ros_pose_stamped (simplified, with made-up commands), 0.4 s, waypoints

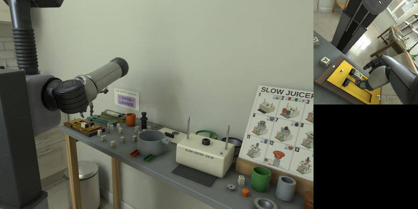R 417 41 933, 2 -9 -100, -88 47 -6, 22, tips 12 16 105, 13 63 105, 6 37 63, -8 34 55. Base. Camera -548 -673 1331, 91 30 -28, 32 -95 2
pose: {position: {x: 0.4174, y: 0.0407, z: 0.9330}, orientation: {x: 0.513, y: -0.857, z: 0.043, w: 0.011}}
gripper: {position: 0.0216}
thumb: {thumb_x: 0.0125, thumb_y: 0.0158, thumb_z: 0.1047}
index: {index_x: 0.0129, index_y: 0.0630, index_z: 0.1055}
middle: {middle_x: 0.0057, middle_y: 0.0369, middle_z: 0.0627}
ring: {ring_x: -0.0083, ring_y: 0.0338, ring_z: 0.0554}
base: {forward: 0.0000, left: 0.0000, turn_left: 0.000}

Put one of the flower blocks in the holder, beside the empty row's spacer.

pose: {position: {x: 0.4409, y: -0.0250, z: 0.9401}, orientation: {x: 0.329, y: -0.925, z: 0.181, w: 0.054}}
gripper: {position: 0.0217}
thumb: {thumb_x: 0.0127, thumb_y: 0.0160, thumb_z: 0.1047}
index: {index_x: 0.0130, index_y: 0.0626, index_z: 0.1055}
middle: {middle_x: 0.0057, middle_y: 0.0369, middle_z: 0.0628}
ring: {ring_x: -0.0083, ring_y: 0.0338, ring_z: 0.0548}
base: {forward: 0.0000, left: -0.0001, turn_left: 0.000}
